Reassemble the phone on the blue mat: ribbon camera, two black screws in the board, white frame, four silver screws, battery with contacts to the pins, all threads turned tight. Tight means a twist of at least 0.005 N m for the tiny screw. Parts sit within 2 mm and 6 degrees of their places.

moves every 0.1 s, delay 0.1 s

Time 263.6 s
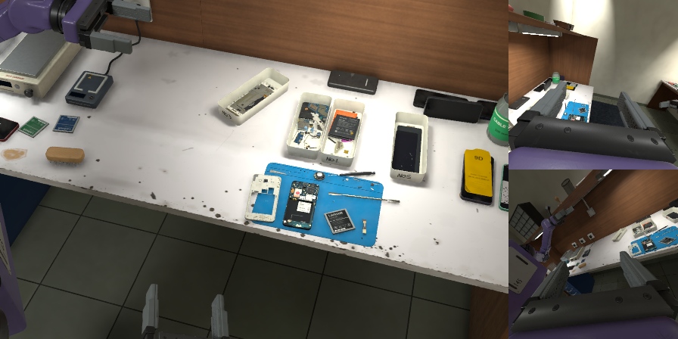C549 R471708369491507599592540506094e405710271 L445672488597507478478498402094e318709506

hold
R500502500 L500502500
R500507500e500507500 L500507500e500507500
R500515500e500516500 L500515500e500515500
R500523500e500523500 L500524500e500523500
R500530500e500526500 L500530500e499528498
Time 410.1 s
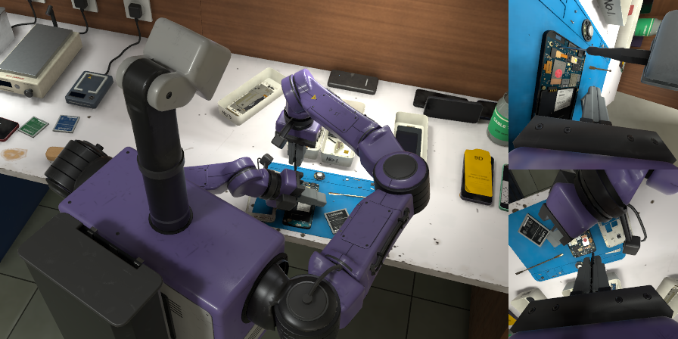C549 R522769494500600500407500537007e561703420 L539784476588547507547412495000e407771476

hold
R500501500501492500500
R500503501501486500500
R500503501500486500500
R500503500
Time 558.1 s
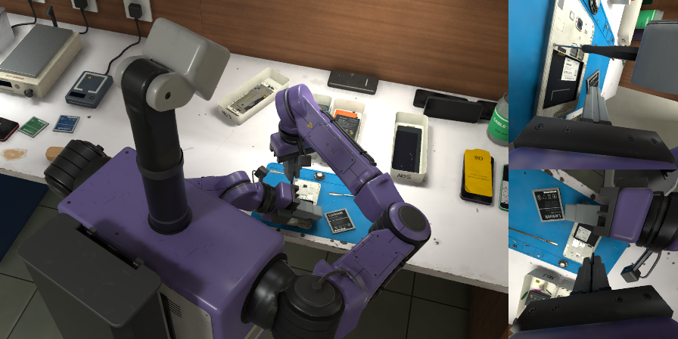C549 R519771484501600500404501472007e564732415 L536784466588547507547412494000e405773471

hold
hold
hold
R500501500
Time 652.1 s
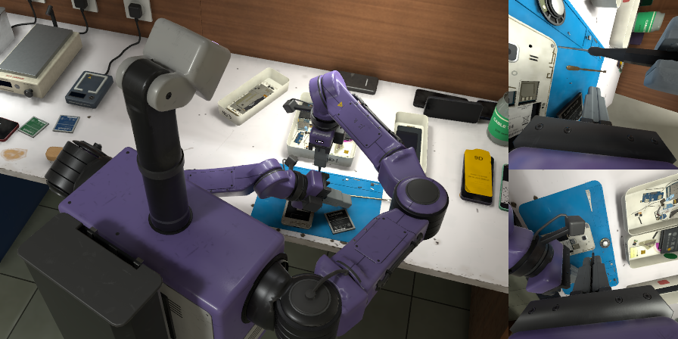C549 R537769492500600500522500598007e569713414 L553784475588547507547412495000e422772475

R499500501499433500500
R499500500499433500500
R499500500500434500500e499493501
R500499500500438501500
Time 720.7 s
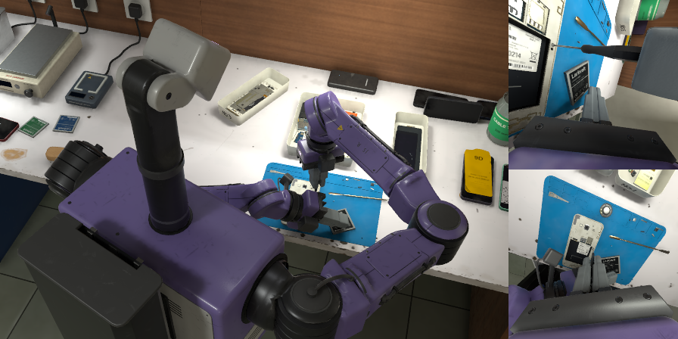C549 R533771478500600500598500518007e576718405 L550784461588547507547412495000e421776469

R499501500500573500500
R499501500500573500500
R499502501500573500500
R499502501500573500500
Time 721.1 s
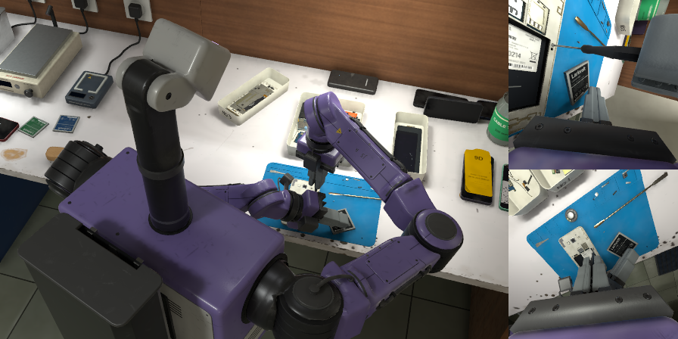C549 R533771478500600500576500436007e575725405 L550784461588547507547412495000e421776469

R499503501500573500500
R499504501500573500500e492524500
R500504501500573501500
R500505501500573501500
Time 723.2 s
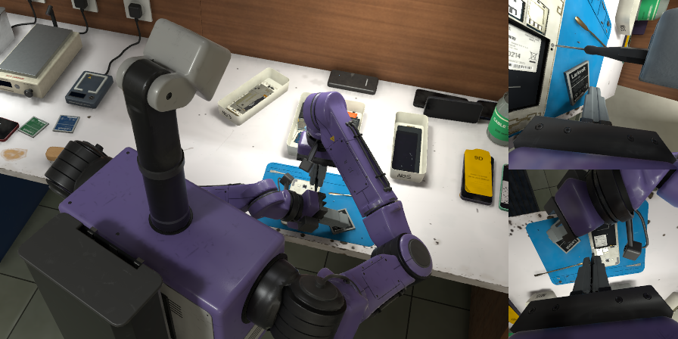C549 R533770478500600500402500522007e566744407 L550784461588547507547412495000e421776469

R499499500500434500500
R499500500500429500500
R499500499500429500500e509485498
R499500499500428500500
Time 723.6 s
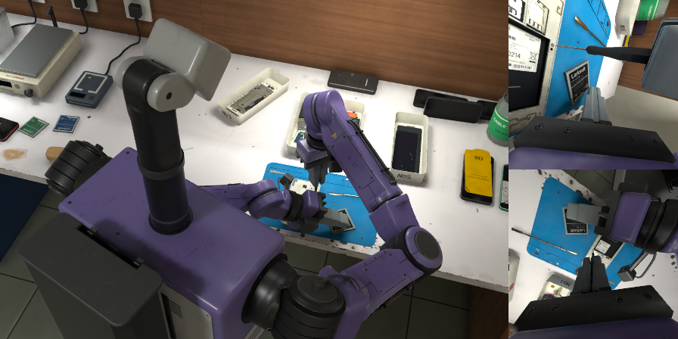C549 R533769478500600500415500447007e569739407 L550784461588547507547412495000e421776469

R500500499500429500500
R500500499500428500500
R500500499500428501500
R500499499500428501500
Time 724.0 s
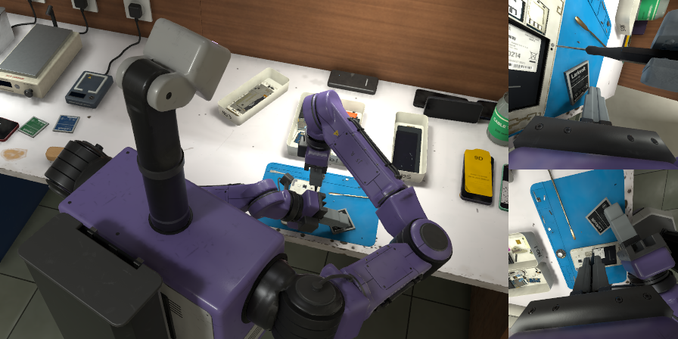C549 R533769478500600500486500401007e572732406 L550784461588547507547412495000e421776469

R500499499500429501500
R500499500500429500500e505484499
R501500500500429500500
R501500500501428500500
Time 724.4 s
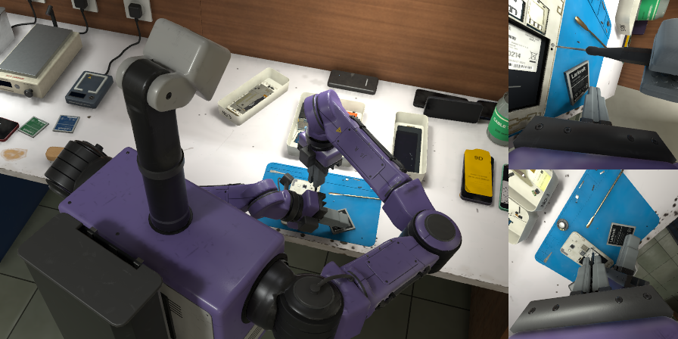C549 R533769478500600500567500426007e575726406 L550784461588547507547412495000e421776469

R501500499500428500500
R500500499500428501500
R500499500500428500500
R501500500500428501500e502486499
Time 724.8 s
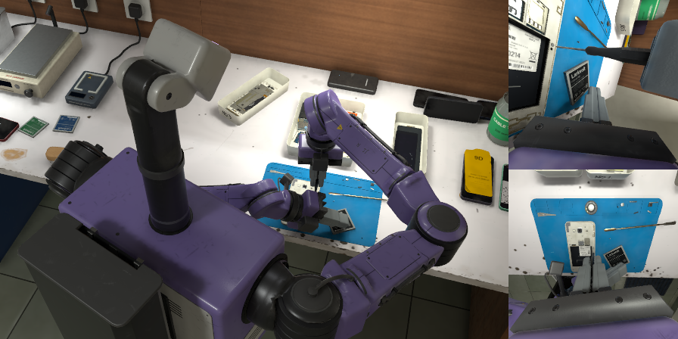C549 R533769478500600500600500504007e576719406 L550784461588547507547412495000e421776469

R501500500500428500500
R501500500500429500500
R501499501500429500500
R500499501500428501500e500488500
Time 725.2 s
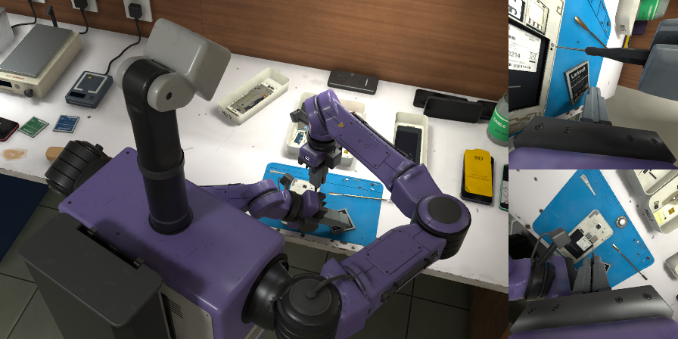C549 R534769478500600500562500579007e576714406 L550784461588547507547412495000e421776469

R500499501500428501500
R500500501500428500500
R500501501500428500500
R500502501500432500500
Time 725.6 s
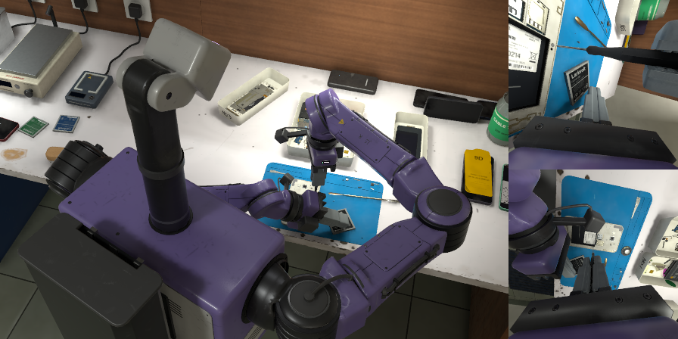C549 R534769478500600500479500598007e576709406 L550784461588547507547412495000e421776469

R500503500500452500500
R500503500500480500500
R500503499500518500500e501509500
R500502500500547500500
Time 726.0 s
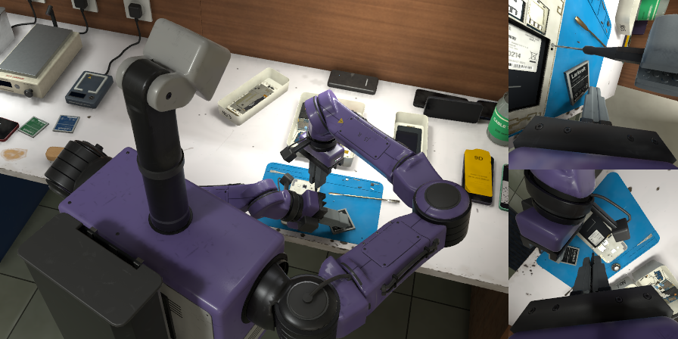C549 R534770478500600500434500576007e576706406 L550784461588547507547412495000e421776469

R500501499500566500500
R500502499500572500500
R500502499500573500500
R500502499500573500500e501517498
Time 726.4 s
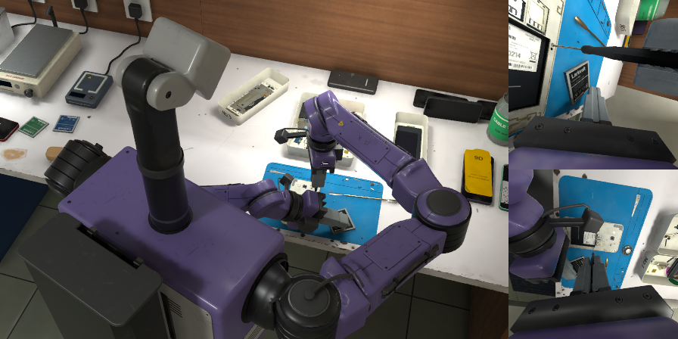C549 R534770478500600500504500600007e576710406 L550784461588547507547412495000e420776469

R500502499500573500500
R499502499500573500500
R499502499500573500500
R499502500500573500500
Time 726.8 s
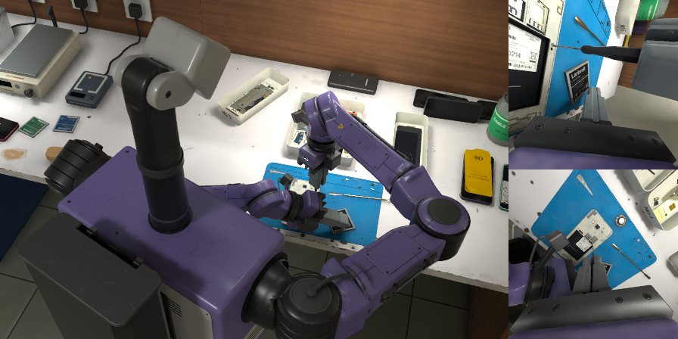C549 R533770478500600500580500560007e576715406 L550784461588547507547412494000e420775469

R499502500500573500500e498520500
R499502500500573500500
R499502500500573500500
R499502500500573500500
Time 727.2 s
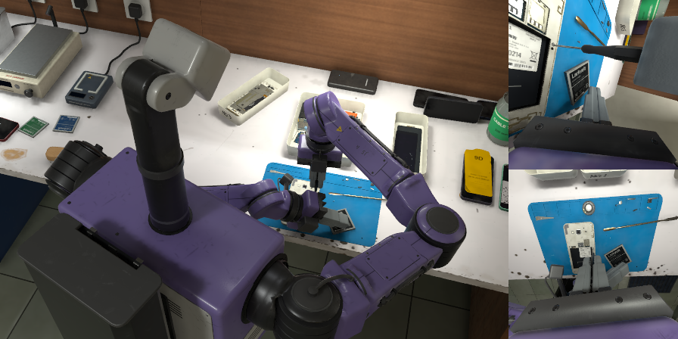C549 R533770478500600500597500476007e576721406 L550784461588547507547412495000e421776469

R499502501500573500500
R499503501500573500500e494523500
R500504501500573500500
R500504501500574501500
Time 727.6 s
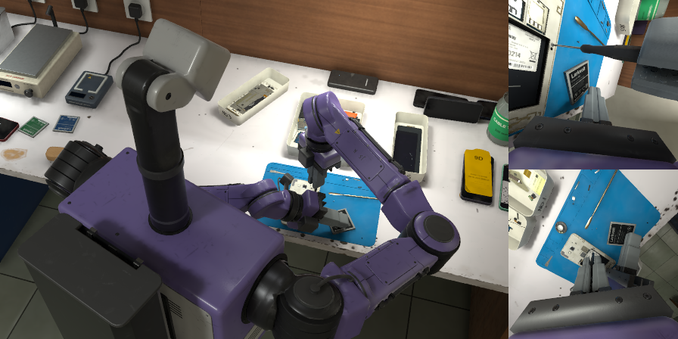C549 R533771478501600500543500410007e574727406 L550784461588547507547412494000e421776469

R500505501500574501500
R500505501500573500500
R500505501500573500500
R501505501500573500500
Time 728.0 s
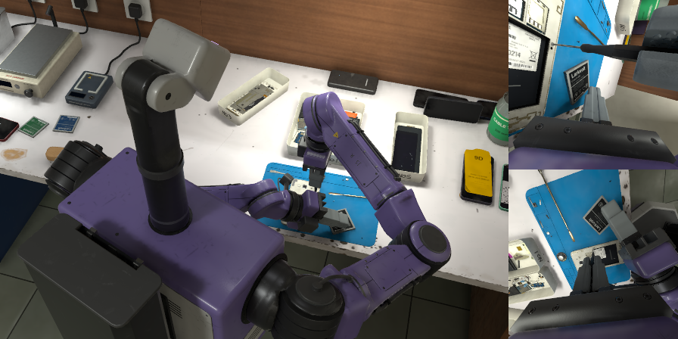C549 R533771478501600500457500410007e572734406 L550784460588547507547412494000e421776469

R501505500500574501500
R501505500500573501500e487525499
R501505500500573501500
R501505500500569500500
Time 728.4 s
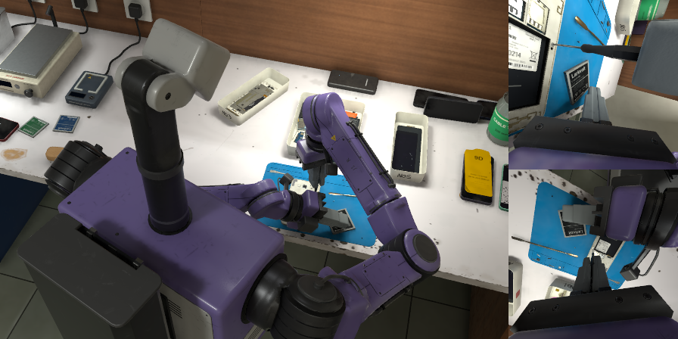C549 R533771478500600500403501476007e569740406 L550784460588547507547412494000e421776469

R501505500500549500500
R500505500500525501500
hold
hold
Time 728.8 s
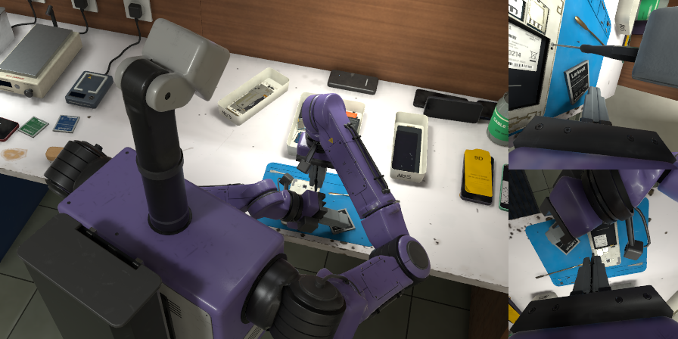C549 R533771478500600500404500529007e565745406 L550784460588547507547412494000e421776469

hold
R500501500
R500497500
R500496500500495500500
R500495500500486500500
R499496500500466500500
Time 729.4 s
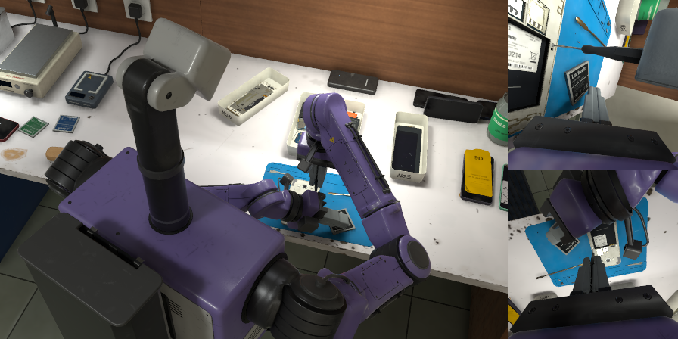C549 R533770478500600500404500529007e565745406 L550785461588547507547412495000e421776469

R499498500500447500500
R499500500500434500500
R500500500500431500500
R500500499500430500500
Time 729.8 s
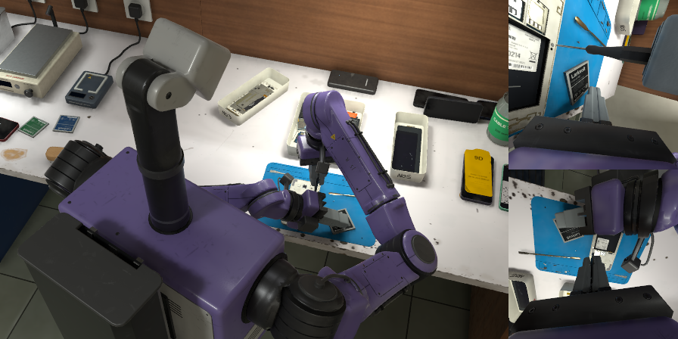C549 R533769478500600500403500475007e568740407 L550784461588547507547412495000e421776469

R499499499500430500500
R499500499500430500500
R499499500500430500500
R500500499500429500500
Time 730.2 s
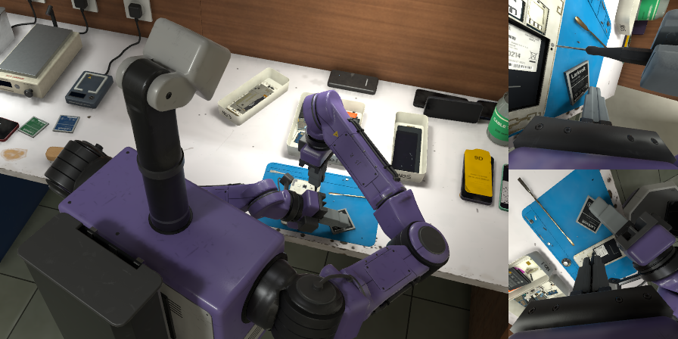C549 R533769478500600500455500411007e572734406 L550784461588547507547412495000e421776469

R501500499500429500500e507484498
R500500499500429501500
R500500499500430501500
R501499500500430500500
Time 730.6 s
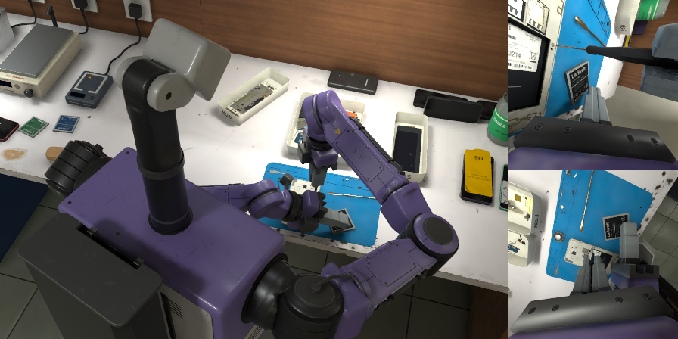C549 R533770478500600500538500408007e574727406 L550784461588547507547412495000e421776469

R501499499500430500500
R501499500500429500500
R500500500500429501500e502486500
R501500500500429501500
